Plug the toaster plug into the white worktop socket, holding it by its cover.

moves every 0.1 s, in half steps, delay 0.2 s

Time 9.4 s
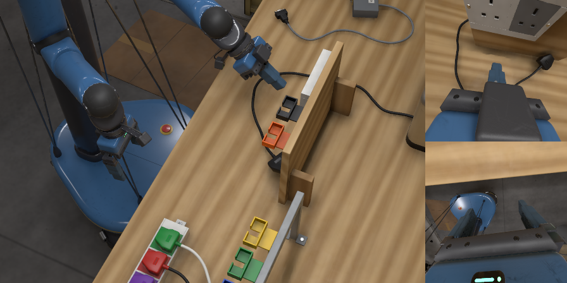C556 R433837461511599498464502407094e386801528 L528827507567566467456500410000e451801595

Re503524497 Le501524498
hold
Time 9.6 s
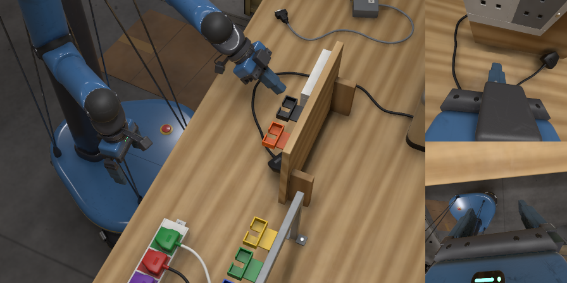C556 R433840461511599498464502407094e386803528 L528831507567566467456500410000e451804595

hold
hold
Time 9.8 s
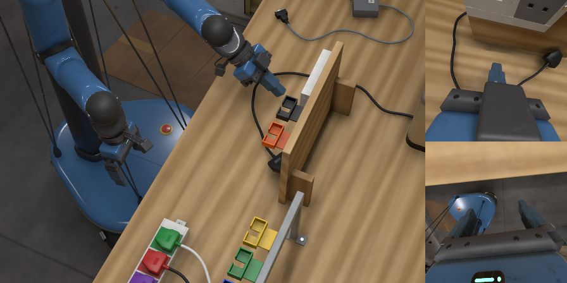C556 R434841461511599497464502407094e387807528 L528832506567566467456500410000e451807595

hold
L494500492504504501540
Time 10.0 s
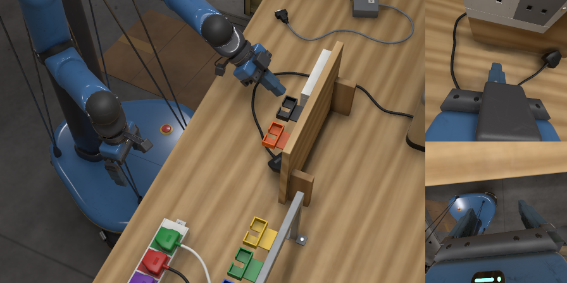C556 R433841461511599498464502407094e387806528 L528832506567566467456500410000e451806595

L487500478510508504540
L479500457519514506540
